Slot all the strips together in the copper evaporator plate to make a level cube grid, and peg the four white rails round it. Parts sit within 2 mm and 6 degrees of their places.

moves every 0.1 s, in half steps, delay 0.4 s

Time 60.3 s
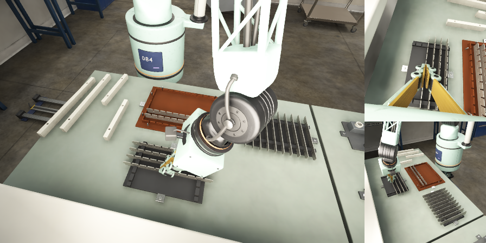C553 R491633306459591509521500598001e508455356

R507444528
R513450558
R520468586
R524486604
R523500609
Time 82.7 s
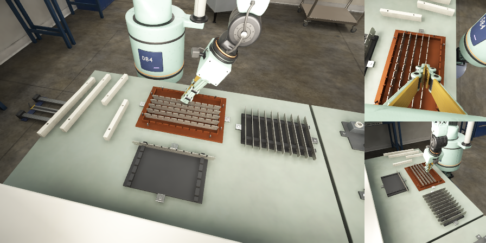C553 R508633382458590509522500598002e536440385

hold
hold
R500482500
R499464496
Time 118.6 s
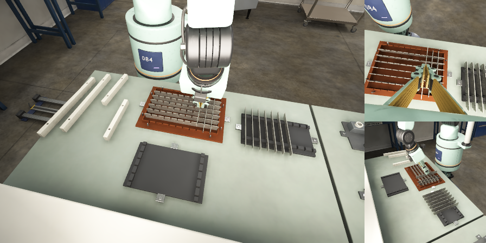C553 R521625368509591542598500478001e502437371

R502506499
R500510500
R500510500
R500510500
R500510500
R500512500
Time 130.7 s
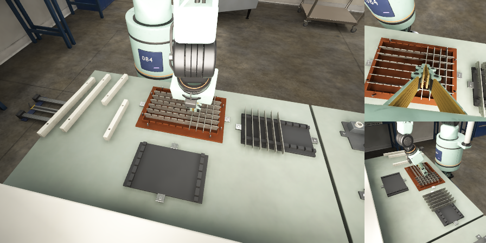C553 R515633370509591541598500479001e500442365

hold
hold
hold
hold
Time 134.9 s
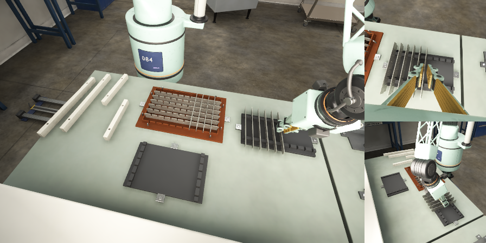C553 R596632344509591541598500478013e547463369

hold
hold
hold
R502478499
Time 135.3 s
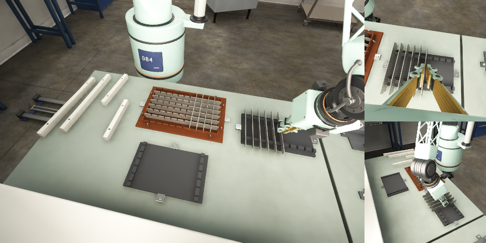C553 R596632344509591541598500478002e547463369

R496456501
R472440507
R445444518
R416460526
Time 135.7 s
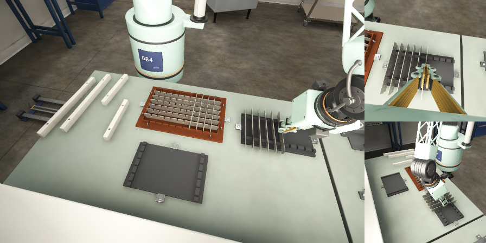C553 R596632344509591541598500478001e547463369

R398482533
R391498533
R389500535
R391500533
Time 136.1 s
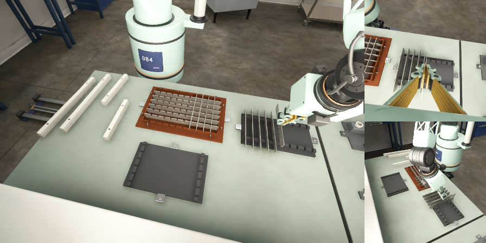C553 R588621347510591540598499478001e541453374

R388500536
R387500534
R388500533
R389500535
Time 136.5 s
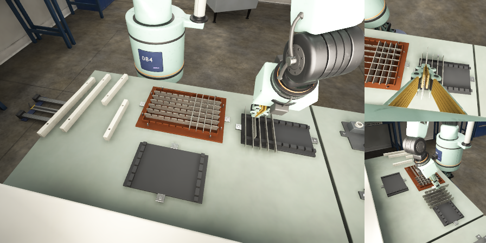C553 R566620354511591541597498477001e528444375

R389500535
R389500535
R391502533
R400506532
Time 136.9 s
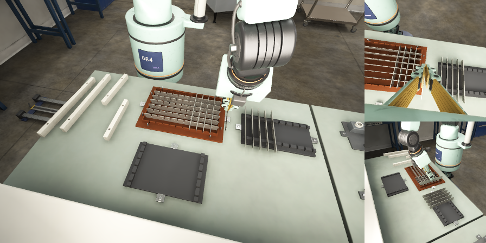C553 R542620361511591541597498477001e515438375

R412514527
R441518519
R469522509
R490518503
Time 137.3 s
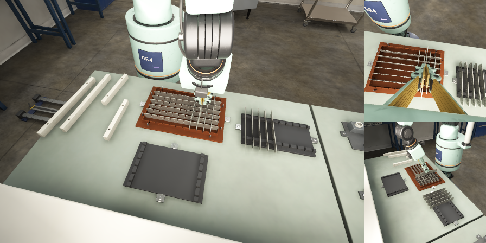C553 R520620368512591541597498477001e500433375

R497512500
R500506497
R500504500
R500504500
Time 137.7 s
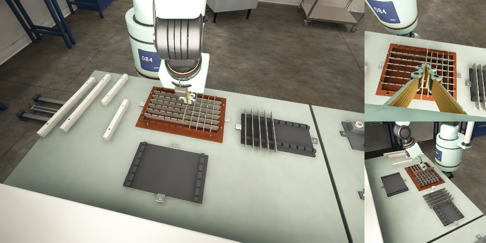C553 R509623372510590541598499478001e493434372

hold
hold
hold
hold
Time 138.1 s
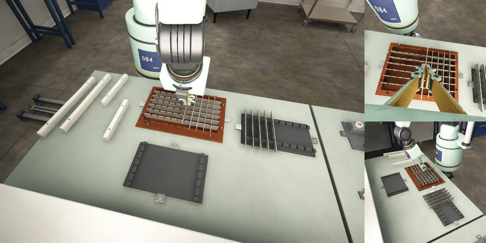C553 R509625371509591542598500478001e494436371

R500502500
R500506500500498500500
R500510500
R500510500
R500510500
R500512500
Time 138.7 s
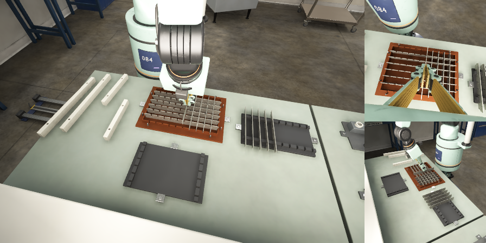C553 R509625371509591541598500478001e494436370

R500512500
R500512500
R500510500
R500512500
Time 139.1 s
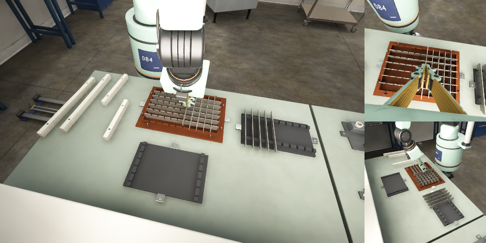C553 R509628371509591542598500479001e494438369

R500510500
R500510500
R500510500
R500510500
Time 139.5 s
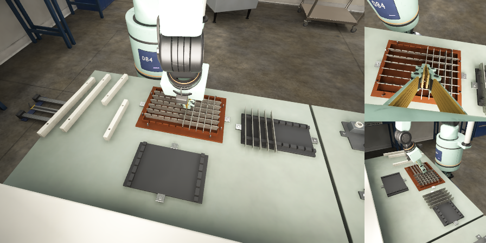C553 R509630371509591542598500479001e495440367

hold
R500500500
hold
hold
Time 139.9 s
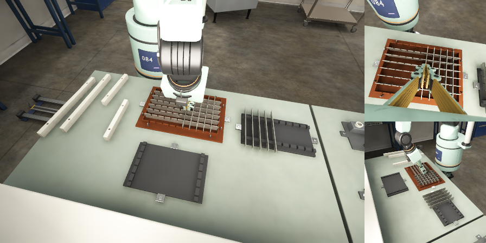C553 R509633371509591542598500479001e495441365

hold
hold
hold
R500500500500500500510
R500500500500500500507
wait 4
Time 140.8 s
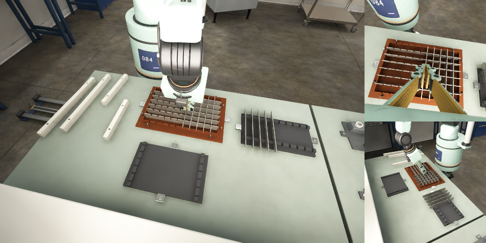C553 R509633371509591542598500479005e495442365

hold
hold
hold
hold
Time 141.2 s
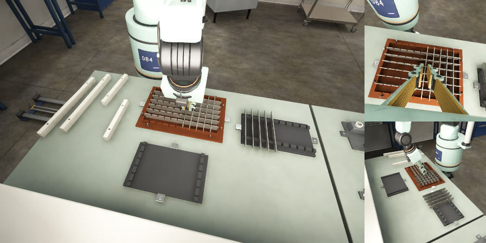C553 R509633371509591542598500479013e495442365

hold
hold
R500482500
R506462498
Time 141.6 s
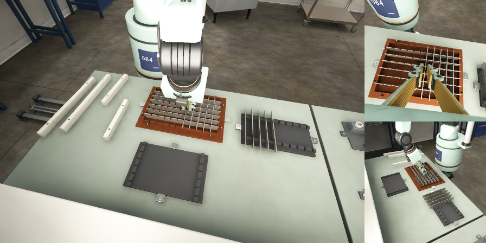C553 R509633371509591542598500479013e495442365

R531452491
R559458481
R584474474
R596488469
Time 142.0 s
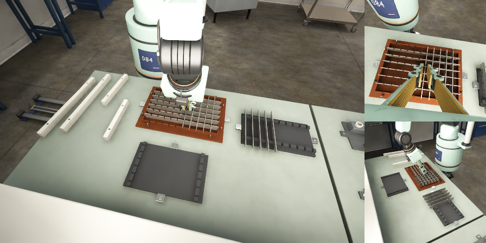C553 R509630371509591542598500479013e495441366

R603498466
R605500468500502497500
R603500469
R603502466
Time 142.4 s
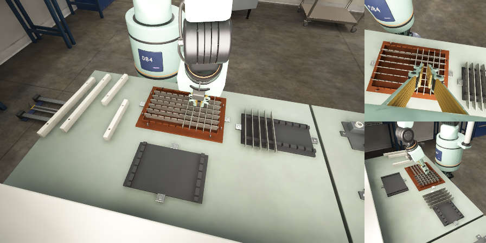C553 R522623367508591541598501479013e501436373

R603502466
R605502468
R605502468
R603502466
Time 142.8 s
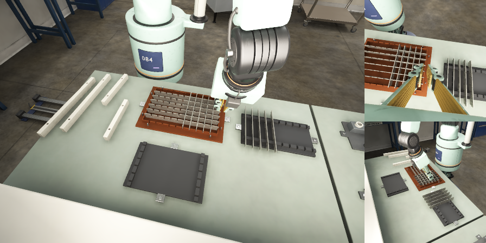C553 R543622360507591542598502479013e515439373

R603504466
R602504467
R590508472
R575514476
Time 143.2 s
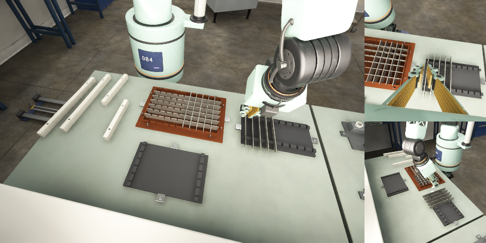C553 R565622354507591542598502479013e527445373

R552520484
R527522492
R509516495
R502512499
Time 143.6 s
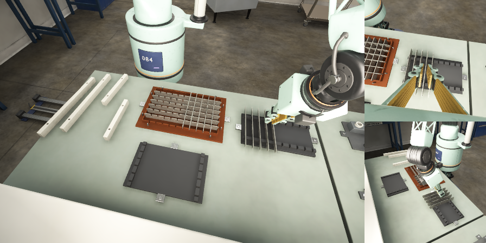C553 R584623347507591542598502479013e538452373

hold
hold
hold
hold
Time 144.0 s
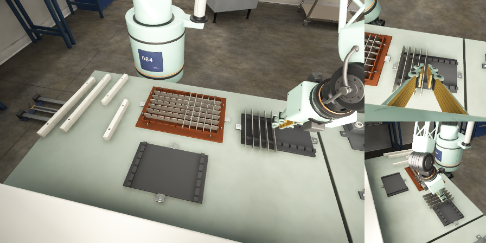C553 R589627345508591542598501479013e543457371

R500512500
R500520500
R502524499500502500500
R502520499
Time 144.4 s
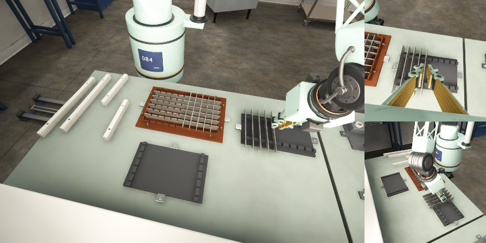C553 R589627346509591541598500479013e542457371

hold
hold
hold
R500500500500500500487
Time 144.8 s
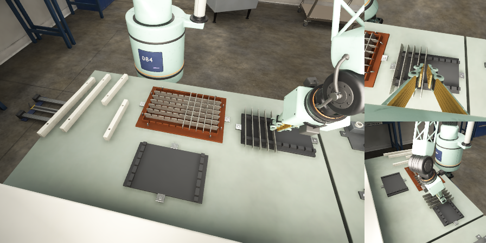C553 R590631345509591541598500478013e543459369

hold
hold
hold
hold
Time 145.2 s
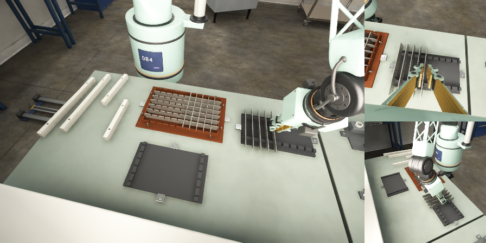C553 R590632345509591541598500478013e543460369

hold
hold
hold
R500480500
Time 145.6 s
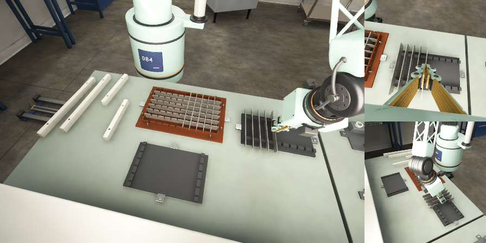C553 R590632345509591541598500478001e543460369

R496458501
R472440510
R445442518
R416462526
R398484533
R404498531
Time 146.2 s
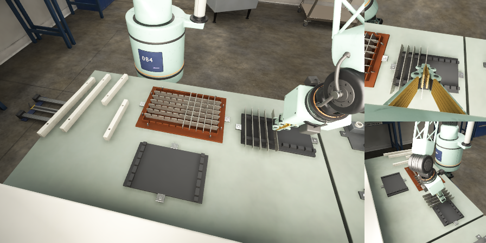C553 R589628345510591541597500478003e542458371

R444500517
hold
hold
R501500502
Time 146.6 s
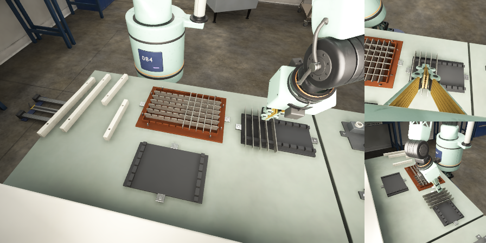C553 R574620350511591540597499477000e531446375

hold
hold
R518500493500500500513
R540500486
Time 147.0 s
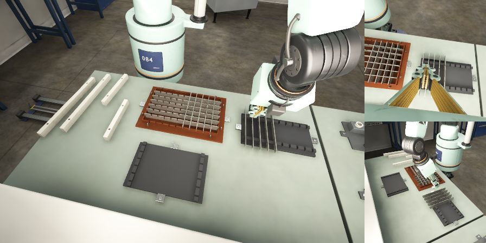C553 R567620353510591541597499477000e527444374

R568504479
R584508474
R586516473
R575522476
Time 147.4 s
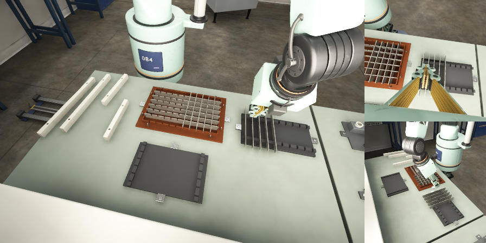C553 R567620353510591541597500478000e528445374

R549528484
R522528493
R505520496
R499512498
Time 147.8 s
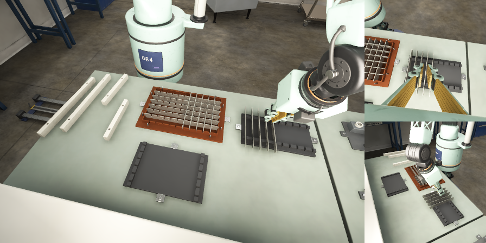C553 R581621348509591542598501478013e538451373

hold
hold
hold
R498510501
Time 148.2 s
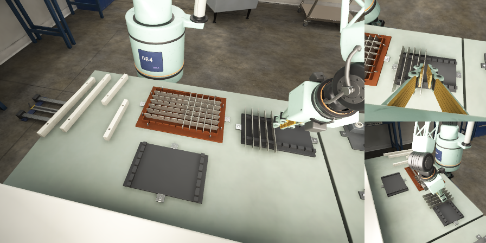C553 R590626345509590542598501478013e543458371

R497522505
R498526504
R498520501
R500510500
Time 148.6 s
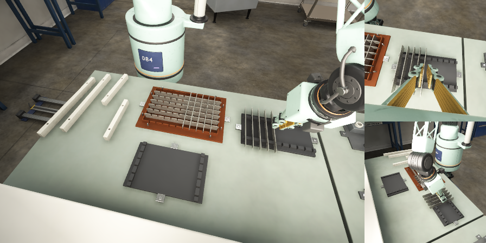C553 R590627345510591541597500478013e542457371

R500504500
hold
R500500500500500500487
R500500500
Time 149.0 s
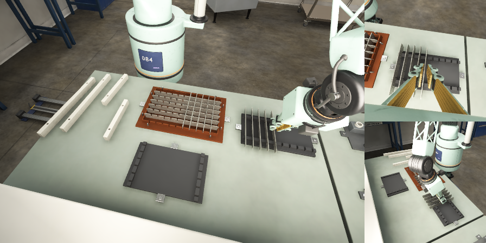C553 R590631346510590541598500478013e543460369

hold
hold
hold
hold
hold
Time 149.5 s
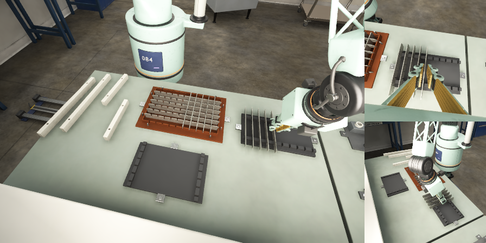C553 R589632346510590541598500478012e543460369

hold
R500480500
R496458501
R473440508
R446440515
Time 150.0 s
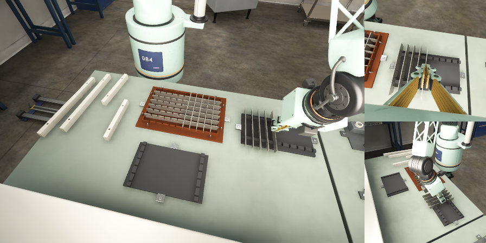C553 R589632346510590541598500478001e543460369

R416460526
R398484533
R391500533
R389500535
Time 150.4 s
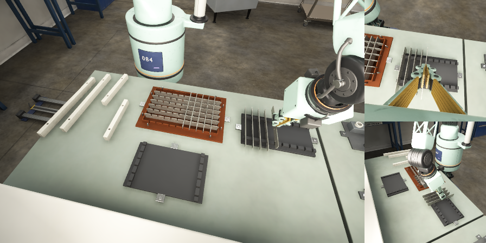C553 R586623347510591541597499478001e540454372

R388500536
R389500535
R389500535
R389500535
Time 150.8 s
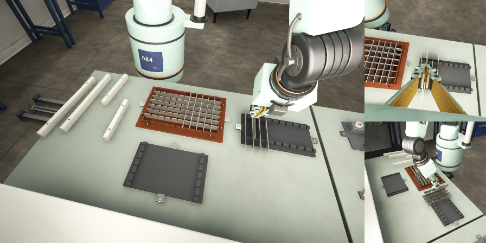C553 R565620353512591541597498477001e528444375

R389500535
R389502535
R389502535
R391502536
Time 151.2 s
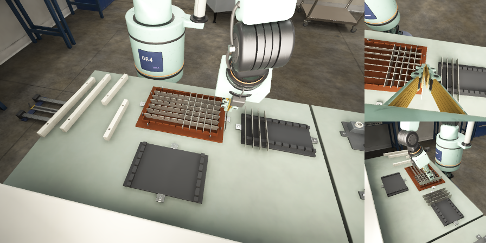C553 R542620360512591541597498477001e514438375

R401506533
R414512527
R443520518
R469522509
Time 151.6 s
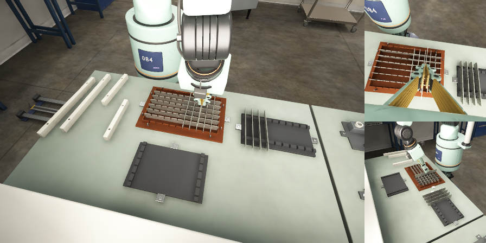C553 R519620368512591541597498477001e500434374

R490518503
R497512500
R500506500
R500504500
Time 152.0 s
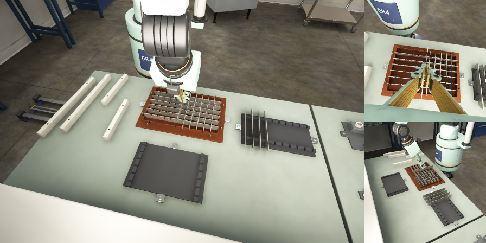C553 R503623372512590541597498477001e488433373

R500502500
R500502500
R500502500
hold
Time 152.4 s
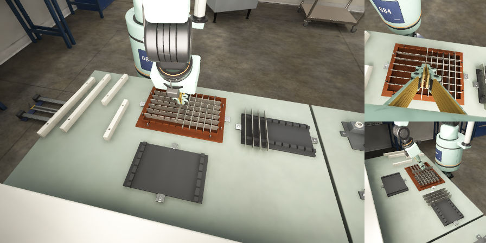C553 R503625373509590542598500478001e489435370

hold
hold
hold
R497500500500498500500
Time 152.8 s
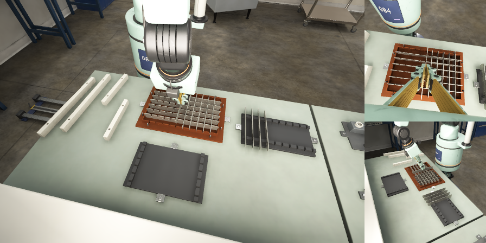C553 R503625373510590541598500478001e489436370

R496502501
R498506501500498500500
R500510500
R500510500
R500510500
R500510500
R500510500
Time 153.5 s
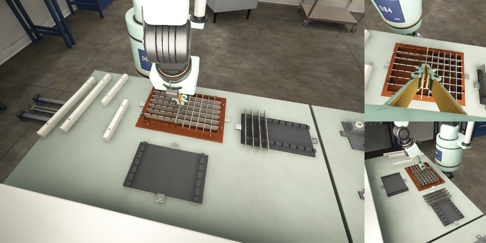C553 R502626373509590542598500479001e489436369

R500508500
R500508500
R500510500
R500510500
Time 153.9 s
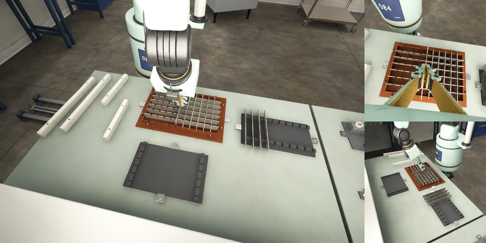C553 R502628373509590542598500479001e489438368

R500508500
R500508500
R500510500
R500508500
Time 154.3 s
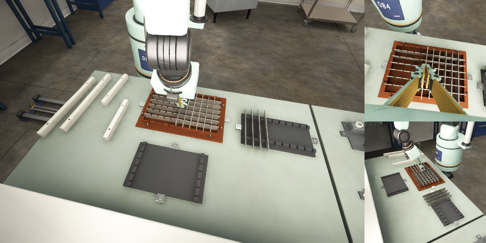C553 R502630373509590542598500479001e490439366

hold
R500500500
hold
hold
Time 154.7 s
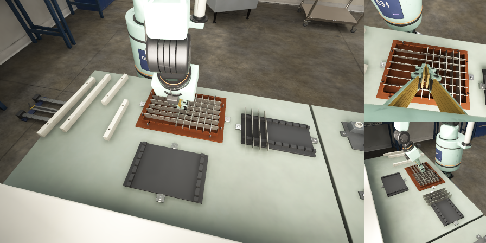C553 R502632373509590542598500479001e490441365

hold
hold
hold
R500500500500500500510
R500498500500500500507
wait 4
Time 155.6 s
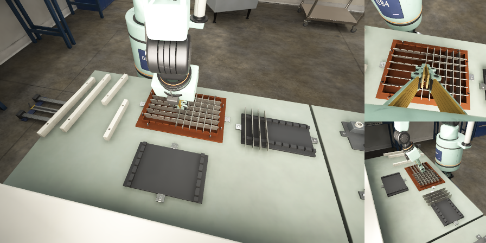C553 R502633373509590542598500479002e490441364

R500482500
R506462498
R531452491
R559458481
R586474473
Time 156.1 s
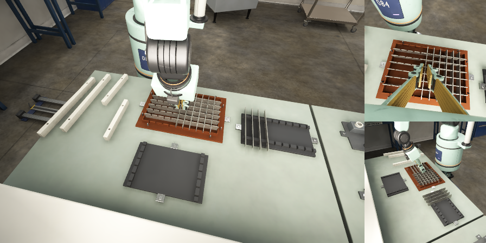C553 R502632373509590542598500479013e490441365

R597488468
R603498466
R603500466500502497500
R605500468
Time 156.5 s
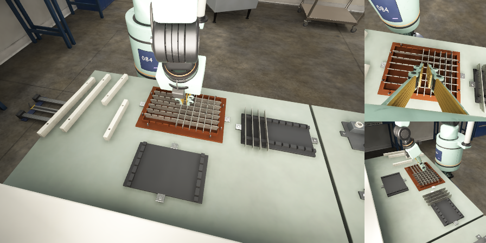C553 R508624371509591541598500479013e493435372

R605502468
R605502468
R602500467
R605500468499504496500
